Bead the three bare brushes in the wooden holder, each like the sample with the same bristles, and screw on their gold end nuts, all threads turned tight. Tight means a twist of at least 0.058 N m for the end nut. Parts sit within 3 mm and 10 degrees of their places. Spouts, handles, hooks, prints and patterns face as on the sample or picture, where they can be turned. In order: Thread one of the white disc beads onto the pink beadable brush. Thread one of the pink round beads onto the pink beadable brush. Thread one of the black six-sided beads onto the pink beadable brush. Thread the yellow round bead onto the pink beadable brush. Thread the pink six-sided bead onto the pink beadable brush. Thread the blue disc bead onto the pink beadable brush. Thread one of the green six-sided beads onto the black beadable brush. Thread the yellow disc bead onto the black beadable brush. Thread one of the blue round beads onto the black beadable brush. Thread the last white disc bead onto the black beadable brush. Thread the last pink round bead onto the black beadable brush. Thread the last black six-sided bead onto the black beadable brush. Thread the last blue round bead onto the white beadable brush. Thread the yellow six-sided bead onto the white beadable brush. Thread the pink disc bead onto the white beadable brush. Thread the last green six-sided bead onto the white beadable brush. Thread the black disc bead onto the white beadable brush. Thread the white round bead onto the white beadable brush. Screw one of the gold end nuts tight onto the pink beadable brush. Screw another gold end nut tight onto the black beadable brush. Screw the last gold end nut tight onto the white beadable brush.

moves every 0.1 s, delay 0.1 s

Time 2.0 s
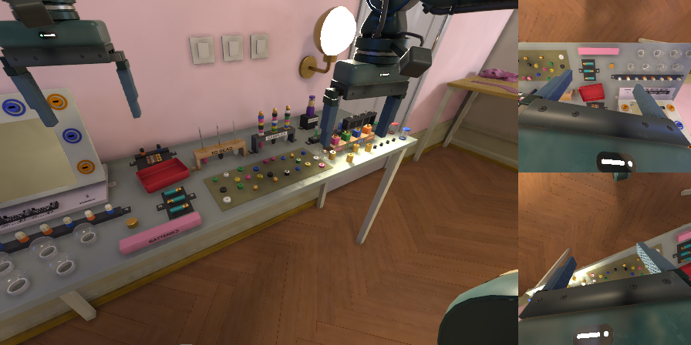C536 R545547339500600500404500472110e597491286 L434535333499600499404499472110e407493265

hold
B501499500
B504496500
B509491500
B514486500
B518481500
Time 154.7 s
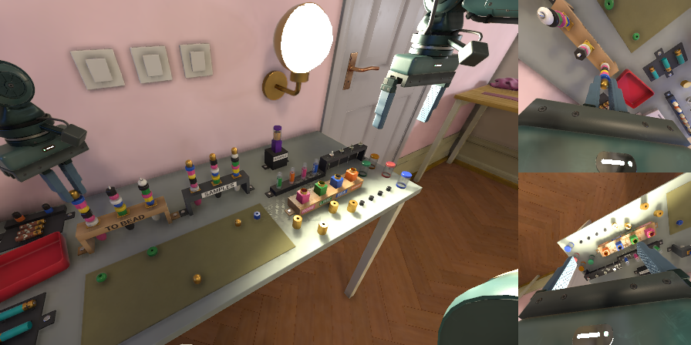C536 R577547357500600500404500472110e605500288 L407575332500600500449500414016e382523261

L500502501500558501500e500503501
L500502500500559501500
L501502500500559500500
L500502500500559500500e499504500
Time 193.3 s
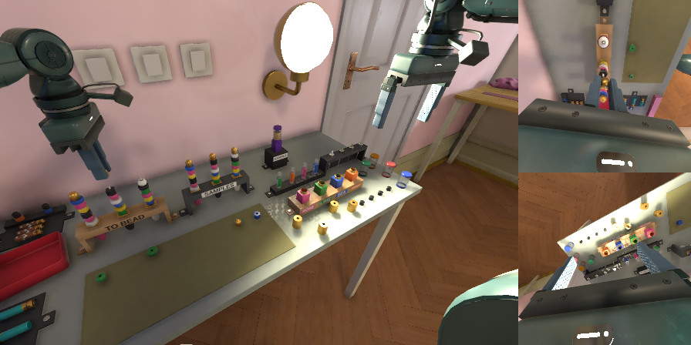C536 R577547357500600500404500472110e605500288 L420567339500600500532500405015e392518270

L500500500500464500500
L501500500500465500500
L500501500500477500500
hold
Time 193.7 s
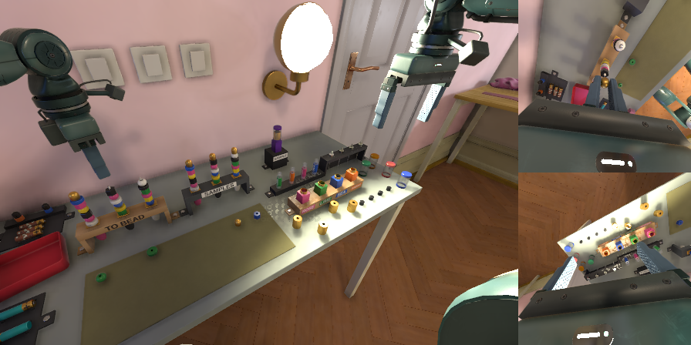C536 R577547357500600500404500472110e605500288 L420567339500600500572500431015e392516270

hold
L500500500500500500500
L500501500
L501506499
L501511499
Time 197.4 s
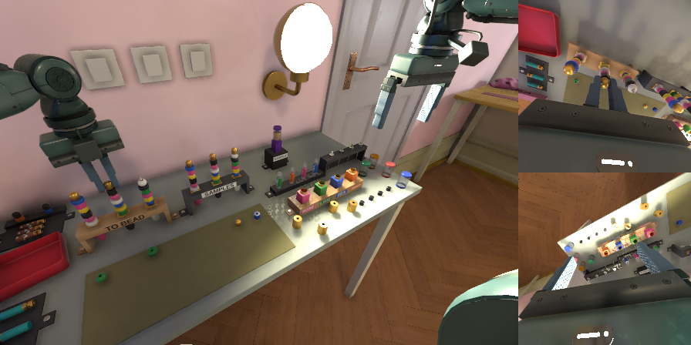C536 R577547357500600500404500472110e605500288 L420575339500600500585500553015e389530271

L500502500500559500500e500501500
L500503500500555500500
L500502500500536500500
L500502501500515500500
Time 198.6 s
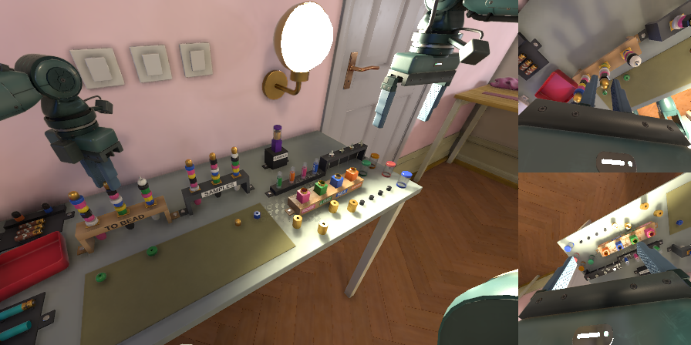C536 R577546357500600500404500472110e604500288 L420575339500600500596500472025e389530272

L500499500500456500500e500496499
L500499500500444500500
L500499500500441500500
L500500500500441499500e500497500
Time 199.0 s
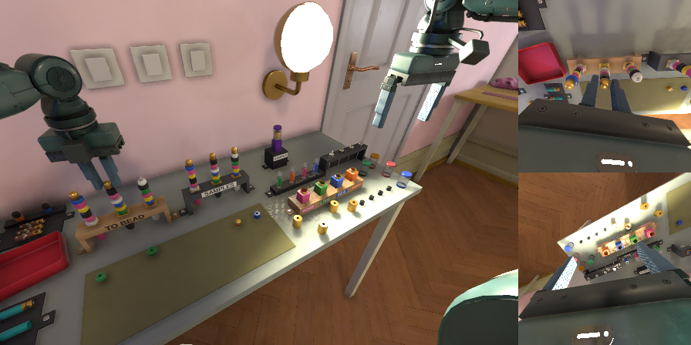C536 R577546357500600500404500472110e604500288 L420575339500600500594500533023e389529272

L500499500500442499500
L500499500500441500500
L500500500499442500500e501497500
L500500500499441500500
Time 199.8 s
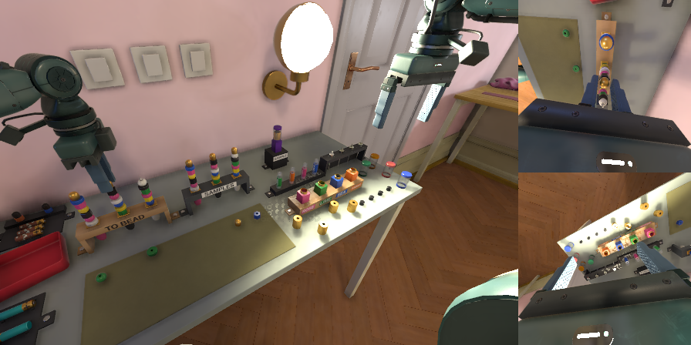C536 R577547357500600500404500472110e605500288 L420575339500600500458500591023e389528271

L500500500500441499500
L500500500500441500500
L500500500499441500500
L500500500499442500500e501496499
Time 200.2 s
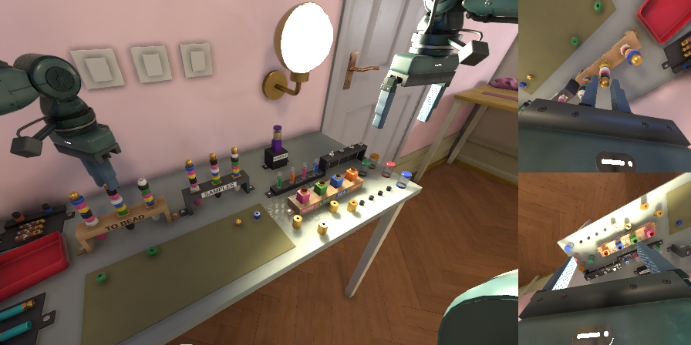C536 R577547357500600500404500472110e605500288 L420575339500600500402500520023e390526271

L500500500500442499500
L501500500500442499500
L500500500500441500500e501494499
L500500500500441500500
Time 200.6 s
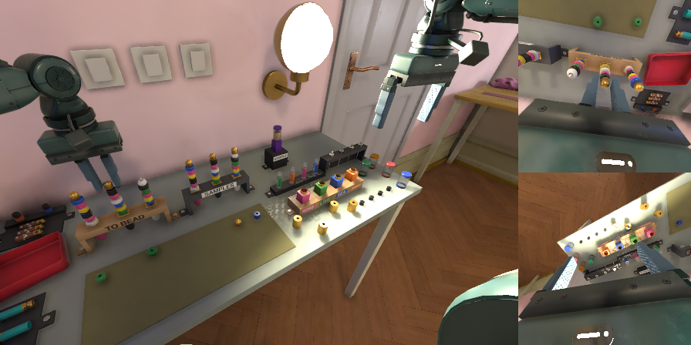C536 R577547357500600500404500472110e605500288 L420575339500600500420500441023e390524271

L500499500500441500500
L500500500500442499500e501495499
L500500501500442499500
L500500500500441499500
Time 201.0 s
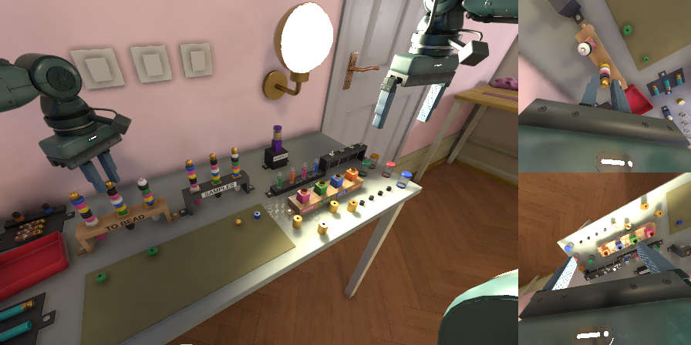C536 R577547357500600500404500472110e605500288 L420575339500600500490500400023e390522270

L500500500500442500500e502494500
L500500500500442500500
L500500500500445500500
L499500500500464499500
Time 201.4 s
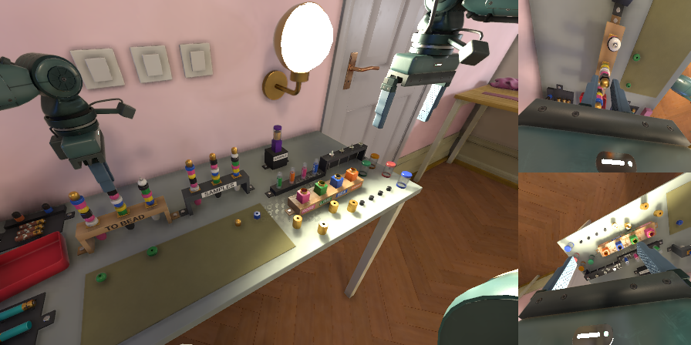C536 R577547357500600500404500472110e604500288 L420575339500600500558500419023e391520270

hold
L500499500500498500500
hold
L500500500500500500477
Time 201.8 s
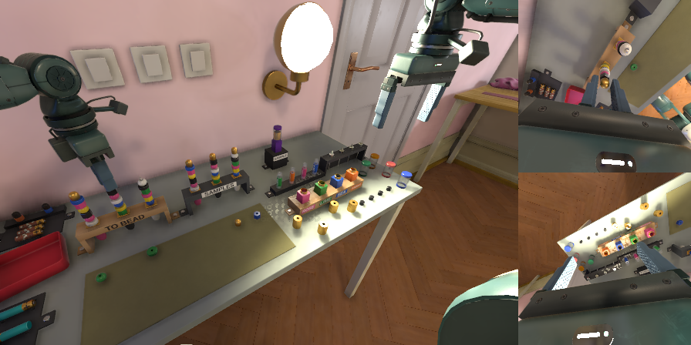C536 R577547357500600500404500472110e605500288 L420575339500600500575500434023e391520270

hold
hold
hold
hold
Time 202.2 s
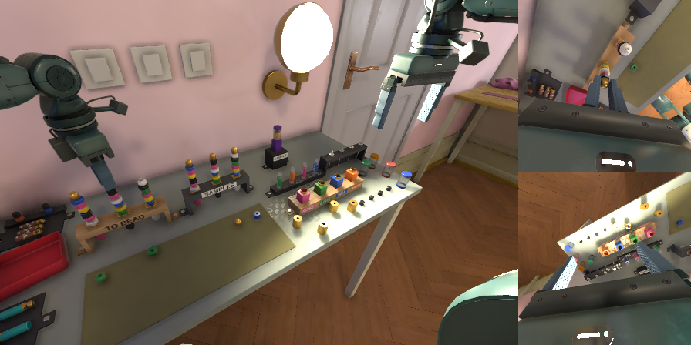C536 R577547357500600500404500472110e605500288 L420575339500600500575500434016e391520270

hold
L500501500500523500500e500500500
L500501500500546501500
L500501500500558501500
L500502500500558500500e499505501
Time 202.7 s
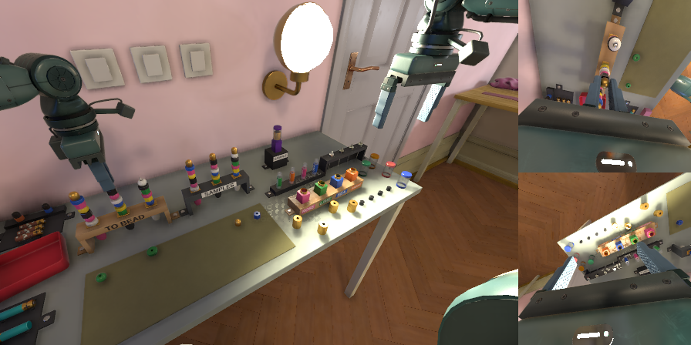C536 R577547357500600500404500472110e604500288 L420575339500600500532500405016e390521270

L500502500500558500500
L500502500500558501500
L500502501500559501500e499505500
L500503501500559500500
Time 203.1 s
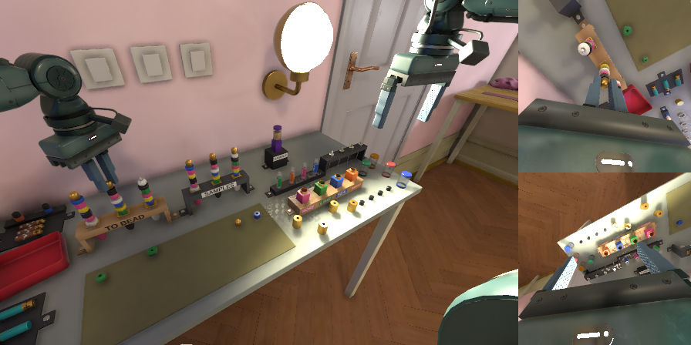C536 R577547357500600500404500472110e605500288 L420575339500600500461500408016e390523270

L500503500500559500500
L500503500501559500500e498504500
L500503500501559500500
L500503500500559501500
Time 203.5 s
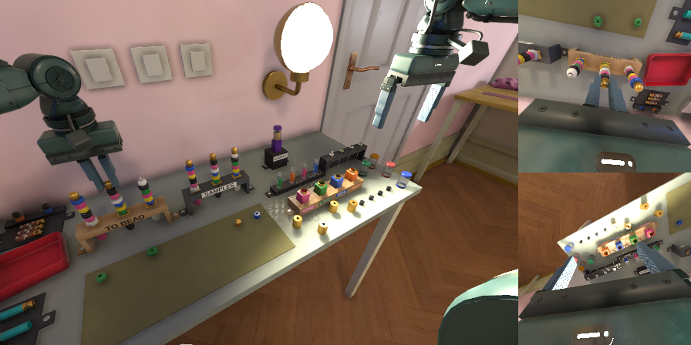C536 R577547357500600500404500472110e605500288 L420575339500600500405500468016e390525271

L500503500500558501500e501504503
L500503501500559501500
L500503501500558500500
L500503500500559500500e500503501
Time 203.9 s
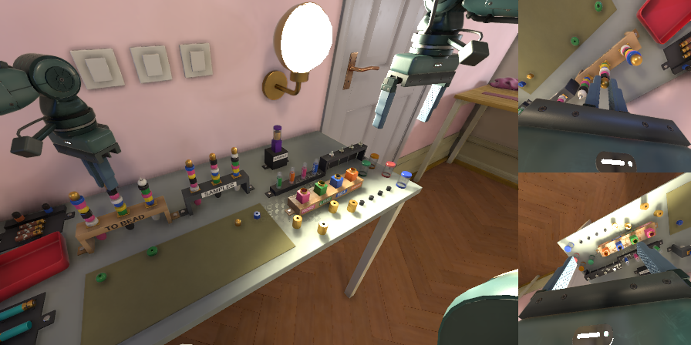C536 R577547357500600500404500472110e604500288 L420575339500600500418500557016e389527271

L500503500500559501500
L500503500500559501500
L500503500500558501500
L500503500500558500500e500502501
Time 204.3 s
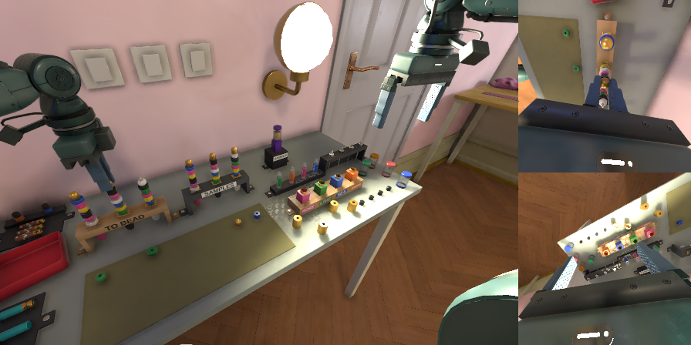C536 R577546357500600500404500472110e604500288 L420575339500600500478500597016e389527271

L501503500500558500500
L501503501501559500500
L501503500501559501500
L500503500500559501500e500502500
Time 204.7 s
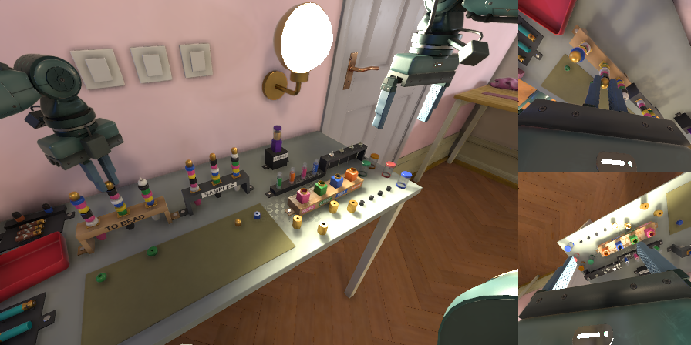C536 R577547357500600500404500472110e604500288 L420575339500600500557500583016e389529271

L500503500500559500500
L500503500500559500500
L500503500500559500500e500502501
L500503500500555501500
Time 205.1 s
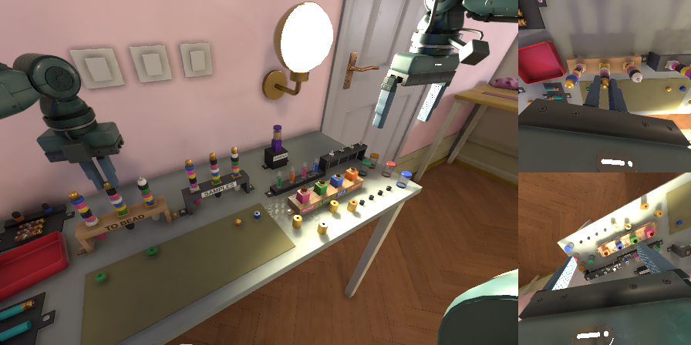C536 R577546357500600500404500472110e604500288 L420575339500600500600500503016e389530272

L500503500500536501500
L500502500500515500500
hold
hold
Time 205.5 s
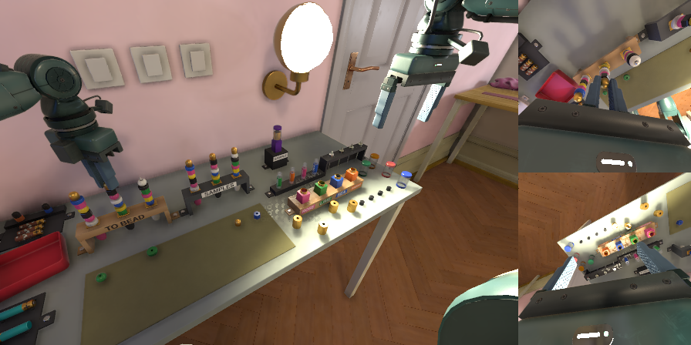C536 R577547357500600500404500472110e605500288 L420575339500600500596500471016e389530272

L500502500500499500510
L500502500500499500507
L500502500
hold
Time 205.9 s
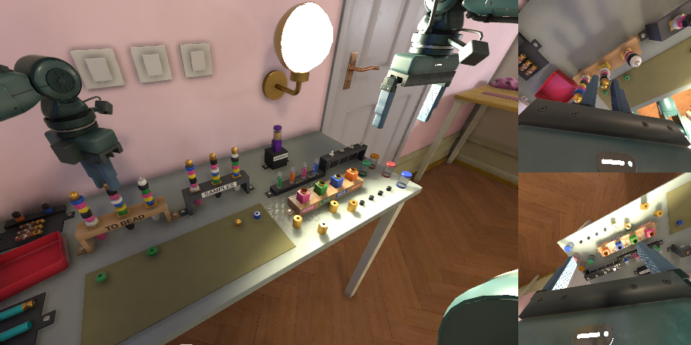C536 R577547357500600500404500472110e605500288 L420576339500600500596500471023e389531271

L500500500500496500500
L500500500500477500500
L500499500500456500500e501497501
L500499500499444500500
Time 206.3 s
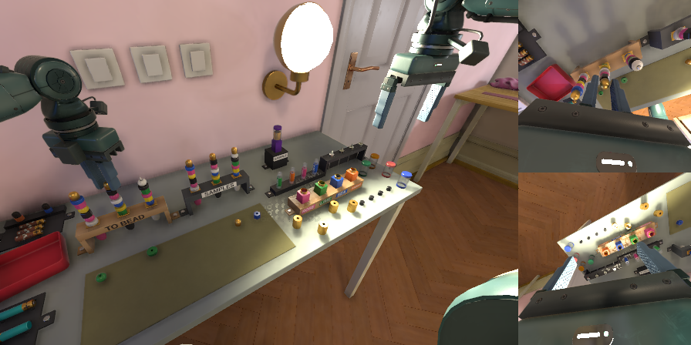C536 R577547357500600500404500472110e605500288 L420576339500600500600500492023e389531271

L500499500500441500500e501495500
L501499500500441500500
L500499500500442499500
L500499500500441499500e500495499
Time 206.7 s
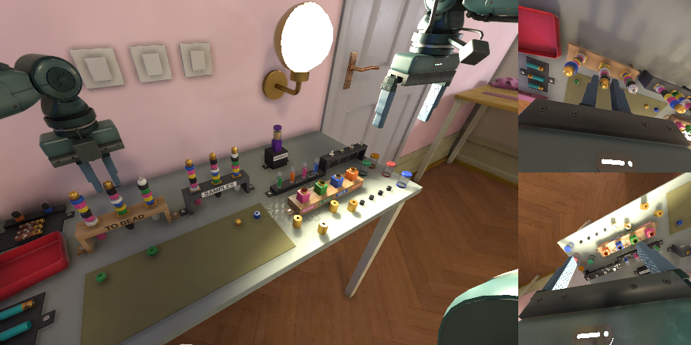C536 R577546357500600500404500472110e604500288 L420575339500600500566500576023e389529271

L500500500500442500500
L500499500499441500500
L500501500499441499500
L500501500500441499500e500495499
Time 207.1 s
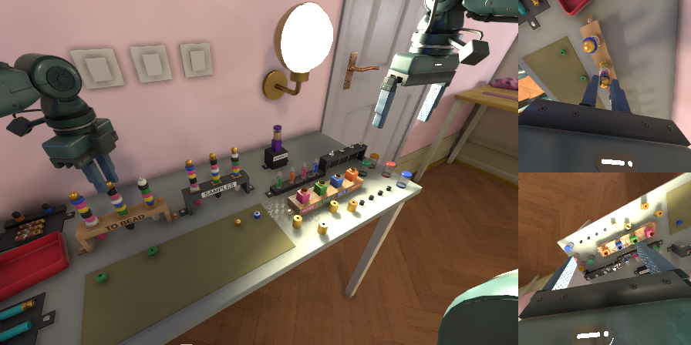C536 R577546357500600500404500472110e604500288 L420575339500600500498500600023e389528271

L500500500500442500500
L500499500500442500500
L500500500500442500500
L500500500500442499500e501496501
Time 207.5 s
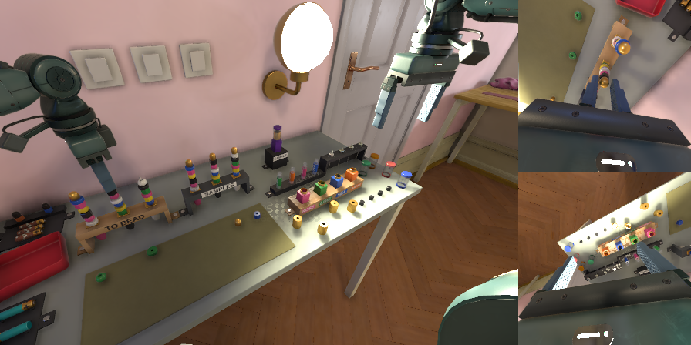C536 R577547357500600500404500472110e604500288 L420575339500600500425500566023e389527271

L500500500500441499500
L500500500500441499500
L500500500499442500500e502494500
L500500500499442500500
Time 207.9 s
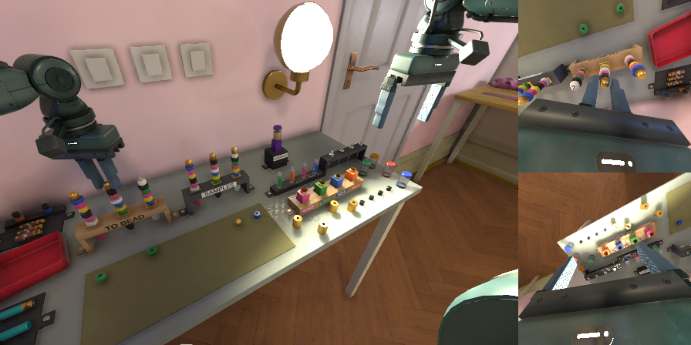C536 R577546357500600500404500472110e605500288 L420575339500600500401500488023e389526271

L501499501500441500500
L500500500500441499500
L500500500500442499500e501494499
L500500500500442500500
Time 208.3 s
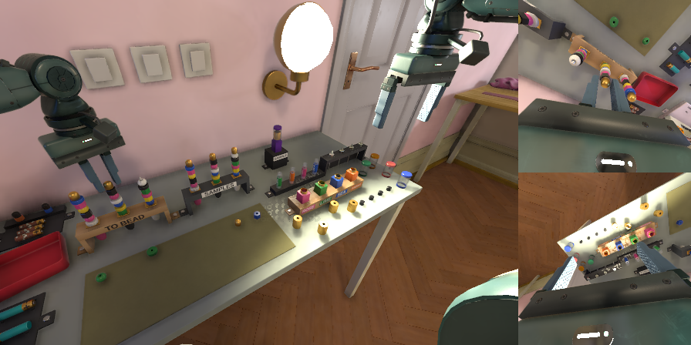C536 R577547357500600500404500472110e605500288 L420575339500600500450500413023e390523270

L500499500500441500500
L500500500500441499500e501495500
L500500500500442499500
L500500500500442500500
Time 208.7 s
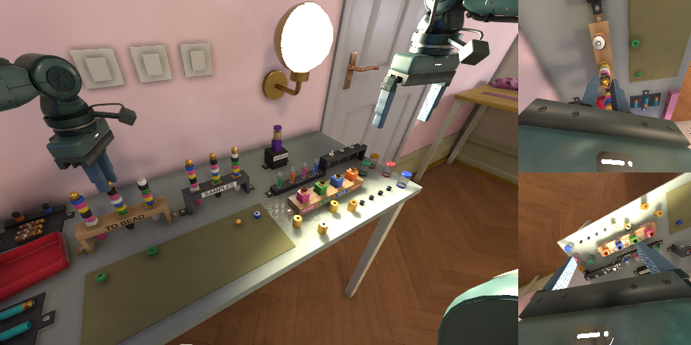C536 R577546357500600500404500472110e605500288 L420575339500600500522500402023e390522270

L500501500500445500500e502494499
L500500500500465500500
L500499500500486500500
L500500500
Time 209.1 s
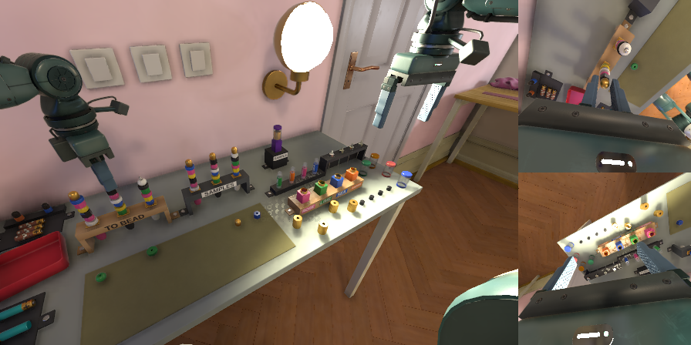C536 R577546357500600500404500472110e604500288 L420575339500600500575500433023e391519270

hold
L500500500500500500500
L500500500
L500500500500500500478
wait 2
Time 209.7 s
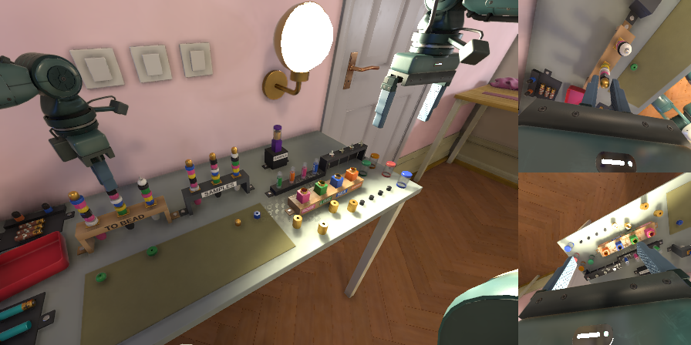C536 R577546357500600500404500472110e604500288 L420575339500600500575500434019e391519270

hold
hold
hold
L500501500500523500500
L500501500500546500500
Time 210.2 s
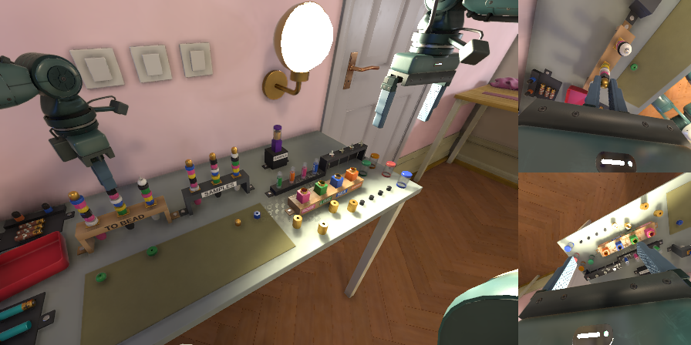C536 R577546357500600500404500472110e604500288 L420575339500600500573500432015e391519270

L500501500500557500500e498506501
L499502500500558500500
L499502500500559501500
L499502500501559501500e498505500
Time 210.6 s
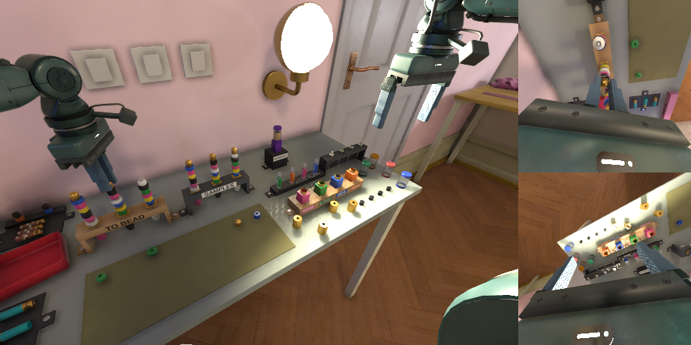C536 R577547357500600500404500472110e604500288 L420575339500600500501500400015e390522270

L500503500500558500500
L500503500500558500500
L500503501500559501500e500504501
L500503501500559501500
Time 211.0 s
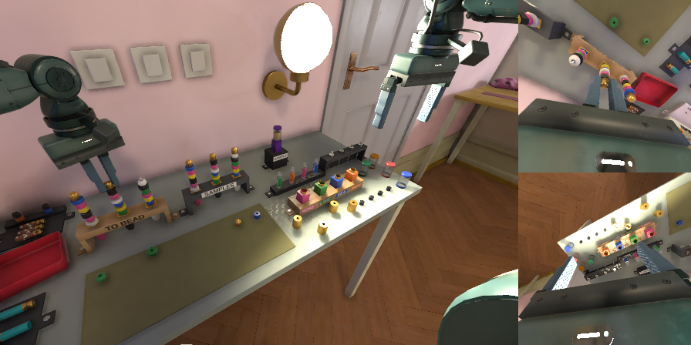C536 R577547357500600500404500472110e604500288 L420575339500600500427500432015e390524271

L500503500500558501500
L500503500500559500500e499504500
L500503500500558500500
L500503500500558501500
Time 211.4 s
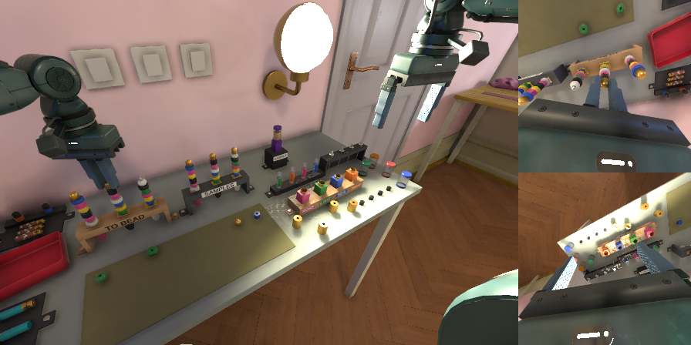C536 R577547357500600500404500472110e604500288 L420575339501600500400501509015e389525271

L500503501500559501500e500504501
L500503501500558500500
L500503500500559500500
L500503500501559501500e499503500
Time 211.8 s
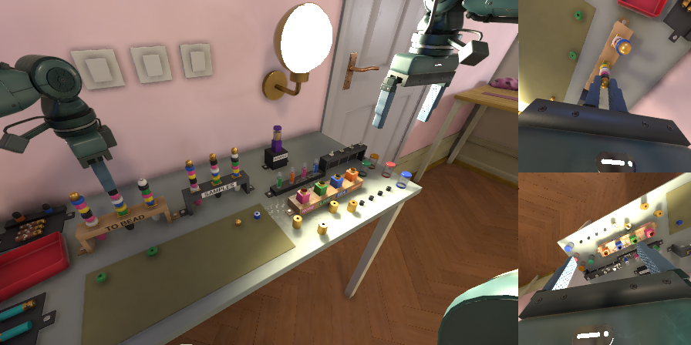C536 R577547357500600500404500472110e604500288 L420575339501600500440501580015e389527271

L500503500501558501500
L500503500500558501500
L500503500500559500500e500503501
L500503501500559500500
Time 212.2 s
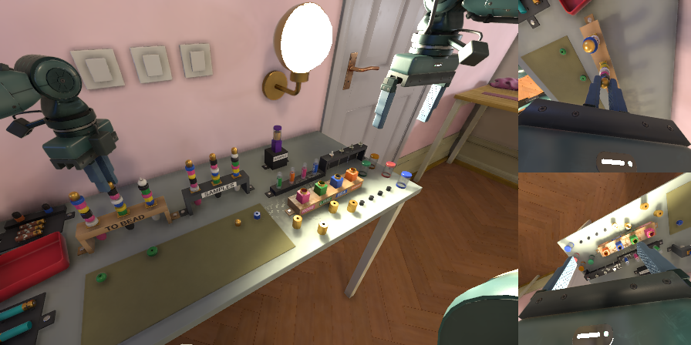C536 R577547357500600500404500472110e605500288 L420575339500600500518500598015e389529271

L500503500500559501500
L500502500500558501500
L500502500500559500500e500503501
L500502500500559500500
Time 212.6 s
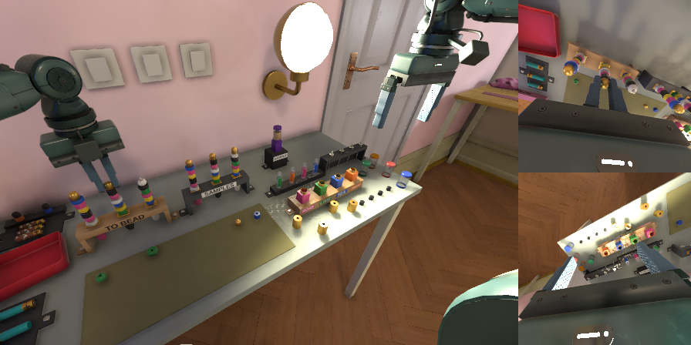C536 R577547357500600500404500472110e604500288 L420575339500600500590500543015e389530272

L500502500501558501500e500501501
L500502500501555501500
L500502500500536500500
hold
